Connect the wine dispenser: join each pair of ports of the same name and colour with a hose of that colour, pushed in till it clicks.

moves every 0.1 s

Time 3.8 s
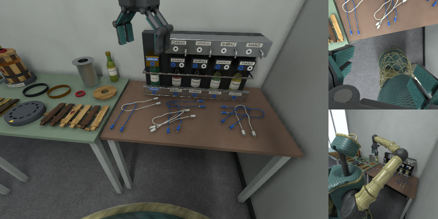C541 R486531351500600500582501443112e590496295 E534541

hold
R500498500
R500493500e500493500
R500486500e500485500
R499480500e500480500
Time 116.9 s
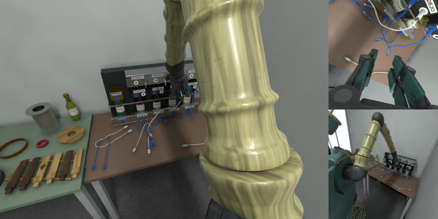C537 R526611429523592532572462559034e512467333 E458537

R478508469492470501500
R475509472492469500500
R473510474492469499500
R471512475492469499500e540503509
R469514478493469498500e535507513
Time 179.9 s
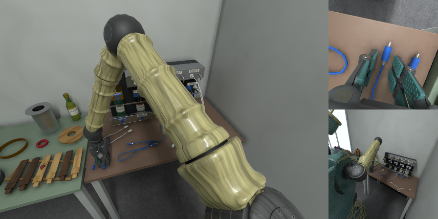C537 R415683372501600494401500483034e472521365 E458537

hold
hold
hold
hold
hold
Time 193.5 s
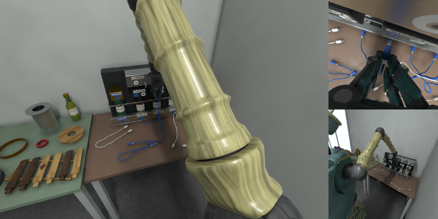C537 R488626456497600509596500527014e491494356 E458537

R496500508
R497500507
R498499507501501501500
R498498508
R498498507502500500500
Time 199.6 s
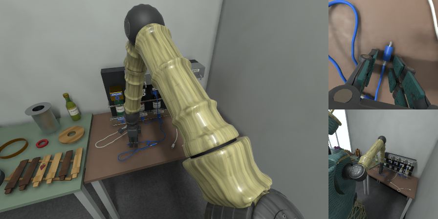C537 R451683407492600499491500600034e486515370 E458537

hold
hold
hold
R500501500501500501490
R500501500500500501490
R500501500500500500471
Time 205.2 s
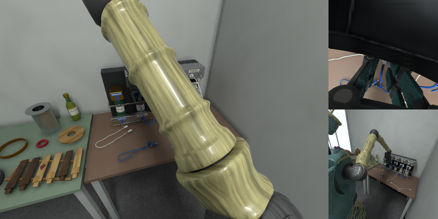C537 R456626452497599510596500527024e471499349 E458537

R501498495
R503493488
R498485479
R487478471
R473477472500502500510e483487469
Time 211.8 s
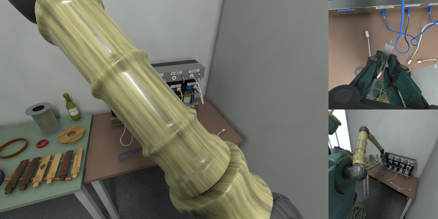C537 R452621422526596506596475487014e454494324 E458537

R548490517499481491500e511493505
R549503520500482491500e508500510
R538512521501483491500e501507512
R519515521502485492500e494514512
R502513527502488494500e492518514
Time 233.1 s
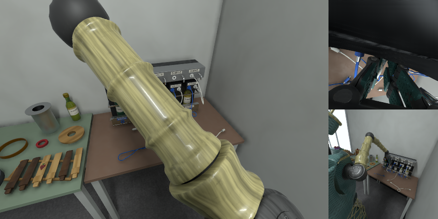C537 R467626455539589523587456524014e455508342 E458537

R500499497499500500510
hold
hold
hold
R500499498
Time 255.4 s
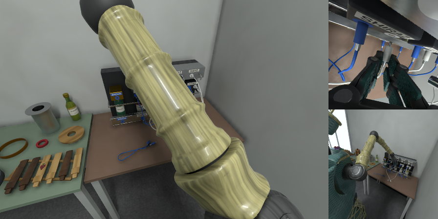C537 R500628460537589527587456524013e468503350 E458537

R498498500
R497497501
R497498502500499500500
R498499504
R498500506
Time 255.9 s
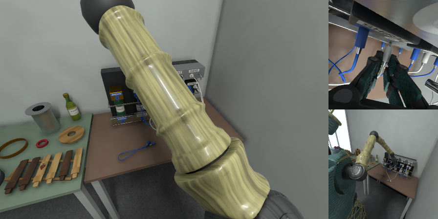C537 R499628462537589528586456525013e468504350 E458537

R498500507
R497499507501500501500
R497499508
hold
hold
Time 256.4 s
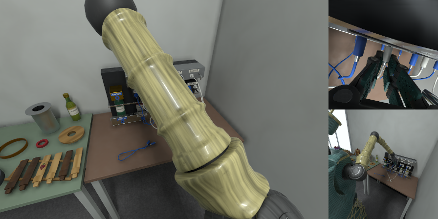C537 R498628464536589528587457525013e469505352 E458537

hold
R499499502
hold
R499499504
R498499505
R498499508502499500500
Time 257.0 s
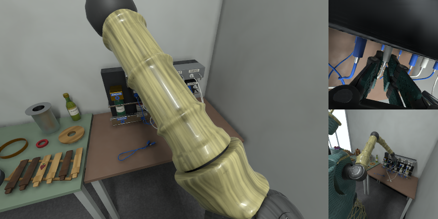C537 R498628465537589527587457525013e469505353 E458537

R497499511
R497499512
R497499512
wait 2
R499499504502500500500
R501499498501500500500
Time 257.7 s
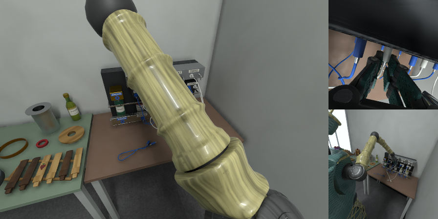C537 R498628465537589527587456525013e469506353 E458537

R501499497
hold
R500499497
hold
R500499497500500500511
hold
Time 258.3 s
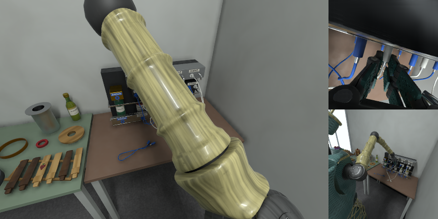C537 R499628464537589528587456525015e469505352 E458537

hold
hold
R500500498
R502499490
R505497480
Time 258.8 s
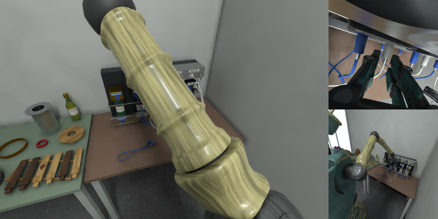C537 R499628462537589528587456525024e469504350 E458537

R508496467
R510496458500501500510
R510495453499504500500
R510495451498509501500
R508496452497518503500
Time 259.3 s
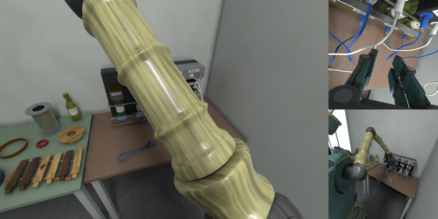C537 R504626440538589525588457519034e466494338 E458537

R506497455495527505500
R503498460494532506500e495497492
R503499464495535507500
R503501466496536508500
R504502468496536509500
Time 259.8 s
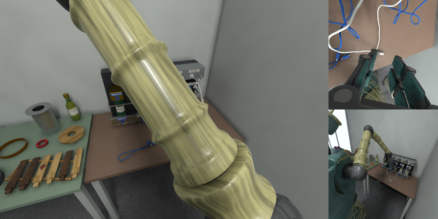C537 R506625418533594497590468469034e465491333 E458537

R506504469497537509500
R507507471499536509500
R509511473500536510500
R511515476501536510500e523493512
R513521483502535509500
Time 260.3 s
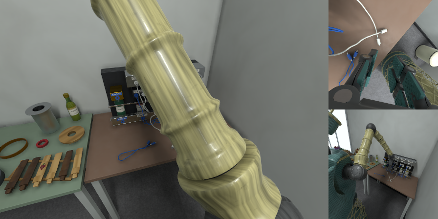C537 R510630403507598482555481418034e474486337 E458537

R513527490503534508500
R513531498505534508500
R514533505506534507500
R514535509507534506500
R514537511507532505500e543510532
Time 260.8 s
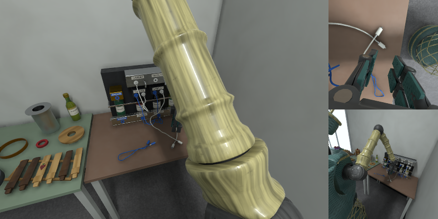C537 R517647403485599494495493400034e493488352 E458537

R514538510507526504500e545513533
R513538508505520502500e548515532
R509532505503512501500e541514526
R505524503502505500500e529513518
R501514501e517508511
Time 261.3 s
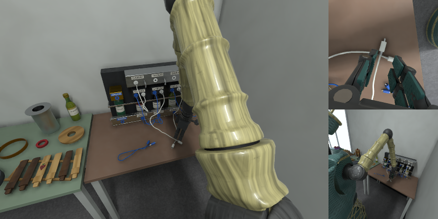C537 R523666406481598507464499407034e514496367 E458537

R500507499501500500500e509505506
R499502499
hold
hold
hold
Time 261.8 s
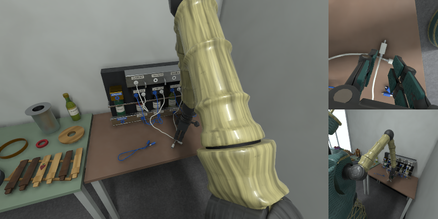C537 R523668407481598507464500407034e516497368 E458537

R497502502501500501494
R495506504501499502500
R495512506501499504500
R495516506502499506500
R497518503503499508500
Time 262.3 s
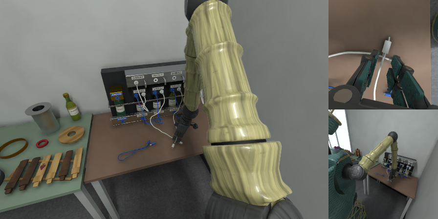C537 R521674409474596510465500406028e528501373 E458537

R500517500503499508500e571519513
R501514500503500506500
R500511499502500504500
R500506499501500503500
R500502499
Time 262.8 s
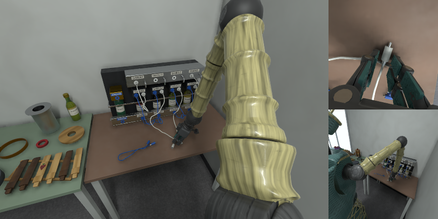C537 R521680409466593513465500406028e556510377 E458537

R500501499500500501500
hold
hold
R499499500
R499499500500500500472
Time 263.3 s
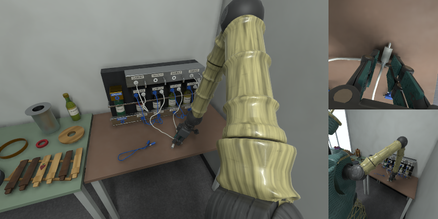C537 R521680409465593513465500406028e557510377 E458537

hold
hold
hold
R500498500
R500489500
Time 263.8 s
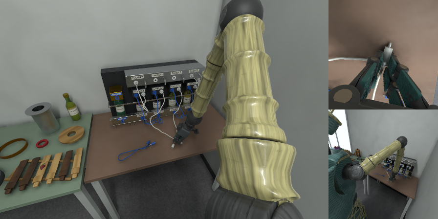C537 R521680409465593513465500406013e557510377 E458537

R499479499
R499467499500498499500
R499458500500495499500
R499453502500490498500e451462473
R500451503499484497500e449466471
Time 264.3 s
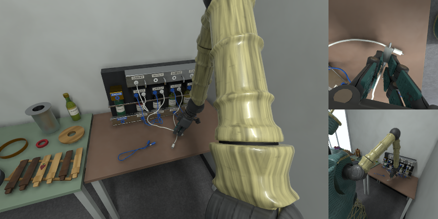C537 R521659410465593509476501403013e539493367 E458537

R501451503499478495500
R501453503499473494500
R503454504499471494500
R506454505500470494500
R508455505501469494500e470486476
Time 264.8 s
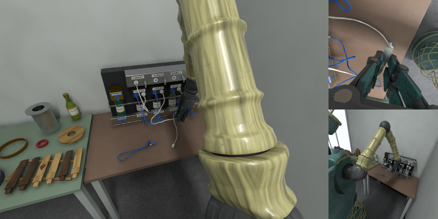C537 R523633412475597494527501404013e515480352 E458537

R508455506502469495500e474487477
R509456506502469495500
R511456507503469495500
R513457509503469495500
R512457512504470496500
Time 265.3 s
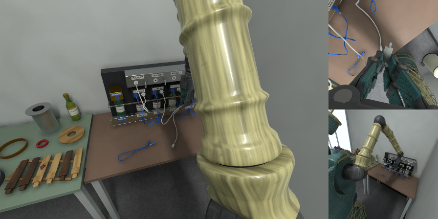C537 R529610416490599489576501435013e509472339 E458537

R509460517504470496500
R507463522504470497500
R503473530505470497500
R499483537506470498500
R494496542506470499500
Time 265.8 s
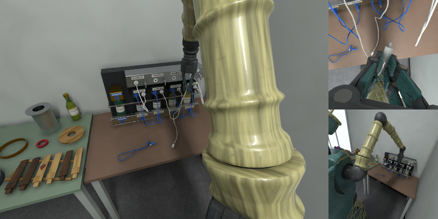C537 R531595432499600495599500487013e516468336 E458537

R490505543505472500500
R488512544505475500500
R486514545505479501500e510522530
R485514544504486501500
R485513540502492501500
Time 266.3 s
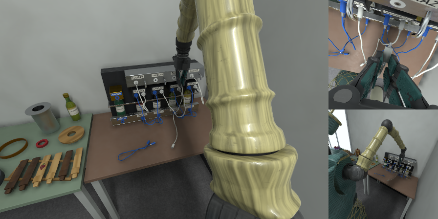C537 R525600456500600502597500525013e523478351 E458537

R488510532502496501500
R491508523
R494504514
R496502507
R498501503
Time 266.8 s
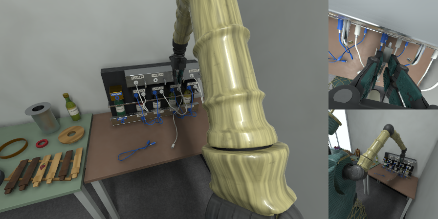C537 R521604466499600503596500527013e522486359 E458537

R500501500500500500500
R500500499
hold
hold
hold
R498499504
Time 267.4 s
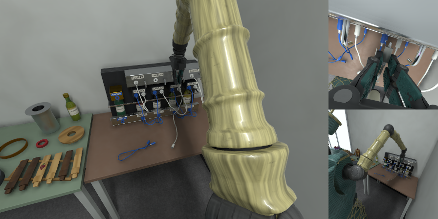C537 R521604466499600503596500527013e522486360 E458537

R496499508
R496500509
R497500507
R497498508501500500500
R496499512
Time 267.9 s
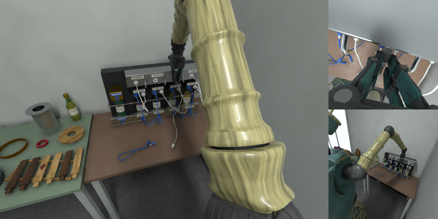C537 R520604471499600503596500527013e521489363 E458537

R495500514502500500500
R495500515503500501500
hold
R497500512
R496500512
hold
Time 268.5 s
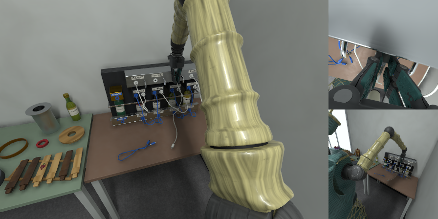C537 R519604473499600502596501527013e521491365 E458537

R496500511
R499500505502500500500
R501500498501500500500
R501499497
R500499497
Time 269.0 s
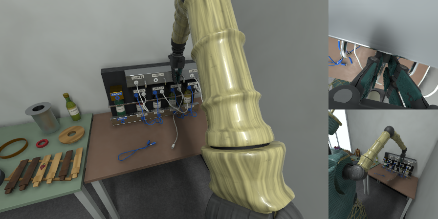C537 R520604471499600503596500527013e521489362 E458537

hold
R499499497
R499499497500500500511
hold
R500499497
hold
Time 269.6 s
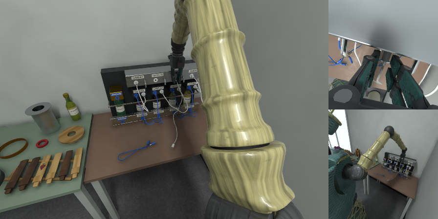C537 R520603471499600504596500527024e521489363 E458537

R500498498
R501492493
R503485484
R504482469500497500500
R505483458500494500510
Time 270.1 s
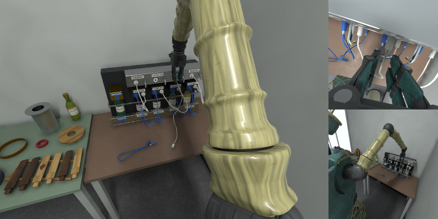C537 R521599464499600503596500529024e523483356 E458537

R506488452500487499500
R507494450500479499500
R507502452499473500500
R506507456499468500500
R504513460500466500500
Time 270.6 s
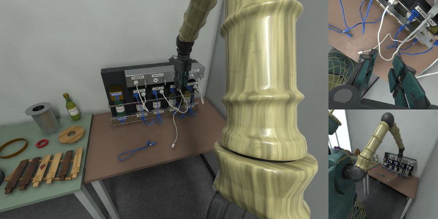C537 R524597438498600504576500565034e536468340 E458537

R502517463500465501500
R500520465499465501500
R500523468499466500500
R498528472499466500500
R496532475500466501500
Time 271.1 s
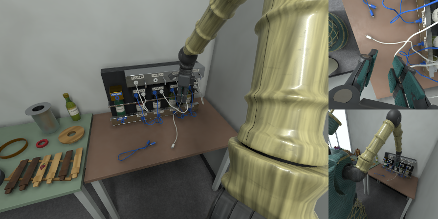C537 R524609420495600501520500598034e556469338 E458537

R495536479500466501500
R494539483499466501500
R493541487499466500500
R492542490499466501500
R491543492499466501500
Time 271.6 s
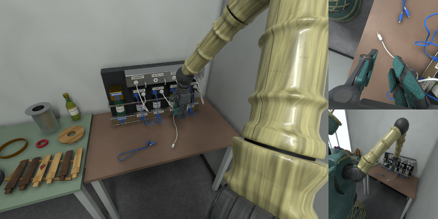C537 R521631411494600497456500590034e568481350 E458537

R490544493500466501500
R489546493500468501500
R489548493500471501500
R491547494500477500500
R492543494500484500500
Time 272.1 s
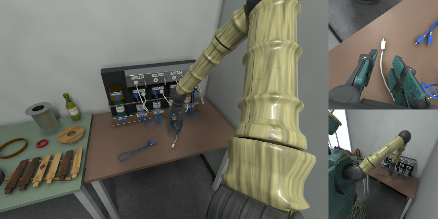C537 R516657408496600493414500552034e567499367 E458537

R494535494500491501500
R497526495
R499515497
R499507498500500500500
R499503499
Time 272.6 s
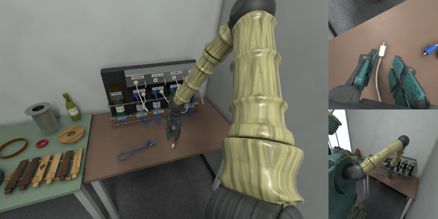C537 R514670406496600492410500544034e563507374 E458537

hold
hold
hold
R503501502500499500492
R507504505501498500500
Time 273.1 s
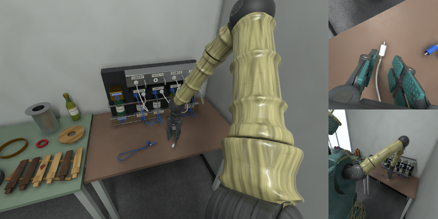C537 R515671407496600492410500543028e563508375 E458537

R511509507501497500500
R512514508501495499500
R508518506501496499500
R503519502
R501516500501499500500
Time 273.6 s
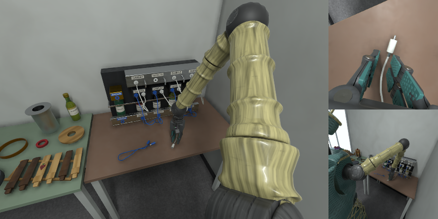C537 R519680410498600493408500538026e563514378 E458537

R500512500
R500507500
R499504500
R496501500
R492500502
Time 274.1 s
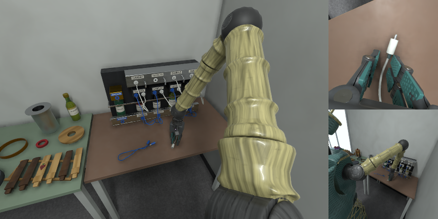C537 R518683410497600494407500538026e561517380 E458537

R490499503
R490499503
R497499499
R503500493
R502500489
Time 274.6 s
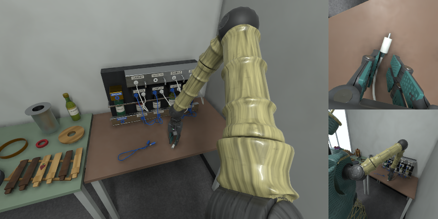C537 R516683410497600494407500538026e558517381 E458537

R499500488
R498500492
R499501496
hold
hold
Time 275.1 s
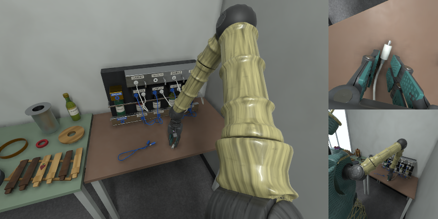C537 R516683407497600495407500538026e556515381 E458537

R499501499500500500490
R500501499500500500490
R500500499500500500490
R500500499500500500483
hold
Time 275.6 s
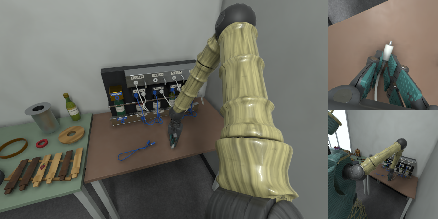C537 R516683407498600495407500538014e555515380 E458537

hold
R499494500
R499485500
R500471500500502500500
R500459500500506500500
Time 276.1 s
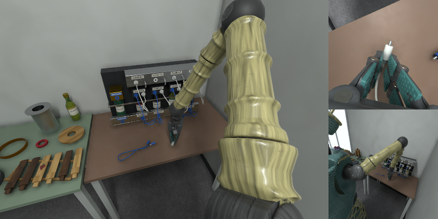C537 R516674407497600495408499540013e558511377 E458537

R500452500500512499500
R500449500499520499500
R500450501499527500500
R501452501500532500500
R500456501500534499500
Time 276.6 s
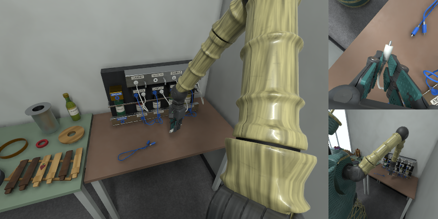C537 R516648407495600497436499577013e562491362 E458537

R499456502500535499500
R499456502500536500500
R498457502500535500500
R498458502500535500500
R496458503500535500500
